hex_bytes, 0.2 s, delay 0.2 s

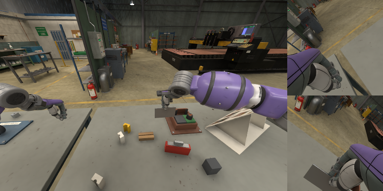R 121 331 426, 4 100 4, -9 -3 100, 0, tips 15 40 124, 23 53 125, 6 53 125, -10 41 58. L -419 350 363, 0 100 0, 5 0 -100, 0, tips 15 -44 124, 24 -53 126, 6 -51 125, -10 -41 60. Base. Head -5 31. Camera 519, 0 51 86, 100 0 0

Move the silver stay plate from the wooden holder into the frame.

5E58E78277D27C57FCFFF800800800800800800800800800800800800800800800800800800FFF800800800800800800800800800800800800800800800800800
